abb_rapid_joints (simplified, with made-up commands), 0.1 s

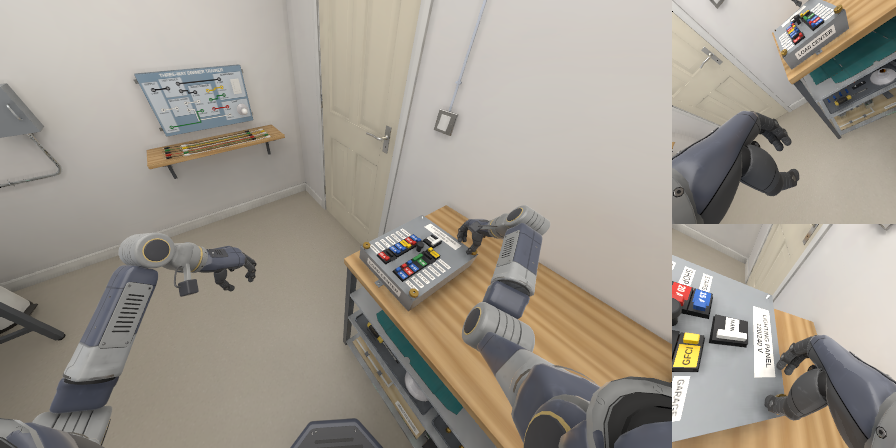R joints 31 51 8 50 16 -71 -39, 617 -486 85, 0 0 -100, 100 -1 0, 39, tips 19 17 125, 24 72 125, 7 72 125, -10 41 66, -21 39 59. L joints 65 44 -62 99 66 -86 -36, 470 241 138, 0 0 -100, -62 78 0, 35, tips 15 -22 125, 24 -72 125, 6 -72 125, -10 -41 65, -21 -39 59. Torso joints 655. Base. Head -3 43. Camera 117 -4 672, 73 -4 -68, -5 -100 0
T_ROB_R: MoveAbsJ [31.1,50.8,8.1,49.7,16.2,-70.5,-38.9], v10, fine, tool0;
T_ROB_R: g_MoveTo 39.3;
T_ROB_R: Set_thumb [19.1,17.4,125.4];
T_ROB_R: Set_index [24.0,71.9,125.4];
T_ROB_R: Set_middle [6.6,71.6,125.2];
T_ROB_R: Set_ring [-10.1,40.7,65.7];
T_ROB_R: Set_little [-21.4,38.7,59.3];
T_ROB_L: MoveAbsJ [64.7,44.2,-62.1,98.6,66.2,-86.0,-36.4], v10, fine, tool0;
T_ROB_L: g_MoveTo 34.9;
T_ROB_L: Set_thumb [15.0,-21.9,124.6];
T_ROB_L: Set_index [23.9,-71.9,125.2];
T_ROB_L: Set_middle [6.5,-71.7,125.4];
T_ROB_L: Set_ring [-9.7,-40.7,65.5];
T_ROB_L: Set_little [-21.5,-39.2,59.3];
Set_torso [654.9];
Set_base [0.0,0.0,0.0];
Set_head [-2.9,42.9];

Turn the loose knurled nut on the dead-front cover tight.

T_ROB_R: MoveAbsJ [31.2,50.9,8.1,49.5,16.3,-70.4,-39.0], v20, fine, tool0;
T_ROB_R: g_MoveTo 33.0;
T_ROB_R: Set_thumb [16.5,24.4,124.4];
T_ROB_R: Set_index [23.9,71.9,125.3];
T_ROB_R: Set_middle [6.7,72.4,125.2];
T_ROB_R: Set_ring [-10.1,40.7,65.4];
T_ROB_R: Set_little [-21.1,38.7,59.3];
T_ROB_L: Set_thumb [15.2,-21.2,124.6];
T_ROB_L: Set_index [23.9,-72.4,125.2];
T_ROB_L: Set_middle [5.8,-72.1,125.6];
T_ROB_L: Set_ring [-9.8,-40.8,65.2];
T_ROB_L: Set_little [-20.9,-39.2,58.9];
Set_base [-0.1,0.0,0.0];
